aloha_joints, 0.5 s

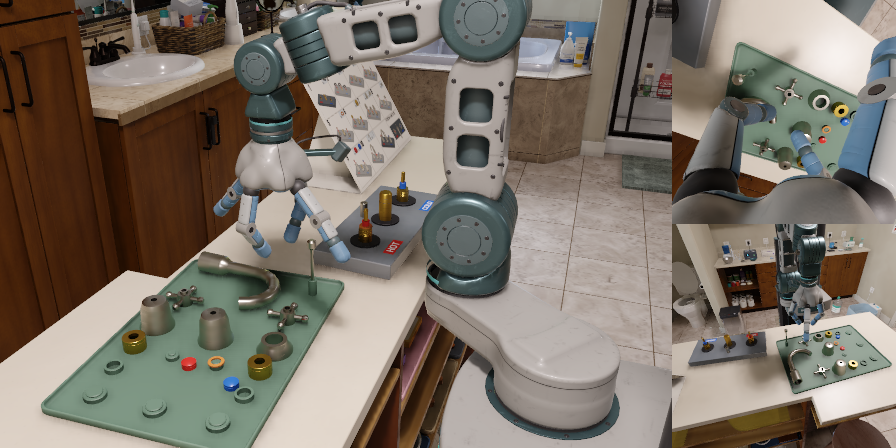R joints 39 -40 -7 119 1 68 -71, 470 -104 144, 0 -1 -100, 33 94 -1, 35, tips 0 -27 157, 124 0 138, 0 27 158, -124 0 138. Torso joints 585. Base. Camera 83 696 589, 31 -85 -43, -94 -34 -1
[0.683, -0.700, -0.121, 2.083, 0.025, 1.182, -1.240, 0.22, 0.000, -0.027, 0.157, 0.124, 0.000, 0.138, 0.000, 0.027, 0.158, -0.124, 0.000, 0.138, 0.585, 0.000, 0.000, 0.000]

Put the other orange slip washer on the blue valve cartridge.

[0.409, -0.682, -0.035, 2.076, 0.006, 1.101, -0.708, 0.22, 0.000, -0.026, 0.157, 0.124, 0.000, 0.138, 0.000, 0.027, 0.158, -0.124, 0.000, 0.139, 0.585, 0.000, 0.000, 0.000]
